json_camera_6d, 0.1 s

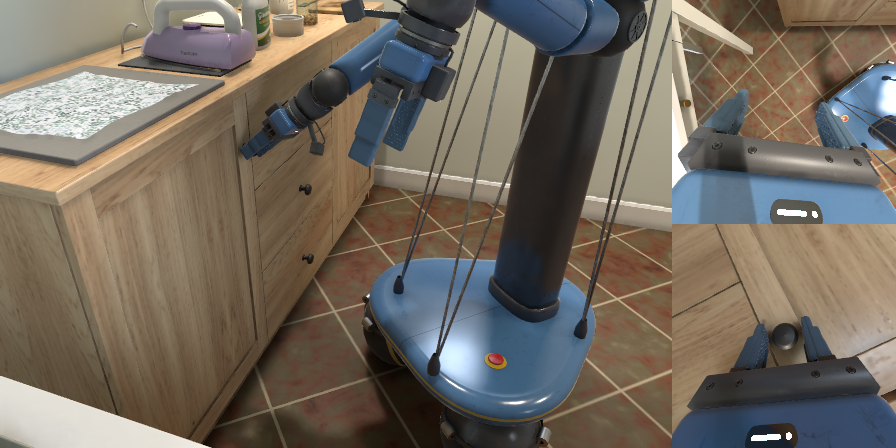R -181 -162 1178, -76 52 39, -33 21 -92, 47. L 54 -97 655, -33 82 46, 46 -29 84, 94. Camera 702, 0 -86 -52
{"right": {"position": [-0.181, -0.162, 1.178], "rotation": [0.560, 0.828, -0.009, -0.330, 0.214, -0.920], "gripper": 0.047}, "left": {"position": [0.054, -0.097, 0.655], "rotation": [-0.825, -0.490, 0.282, 0.459, -0.288, 0.840], "gripper": 0.094}}

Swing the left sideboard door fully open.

{"right": {"position": [-0.181, -0.162, 1.178], "rotation": [0.561, 0.828, -0.009, -0.330, 0.214, -0.919], "gripper": 0.014}, "left": {"position": [0.054, -0.097, 0.655], "rotation": [-0.825, -0.490, 0.282, 0.459, -0.288, 0.840], "gripper": 0.094}}
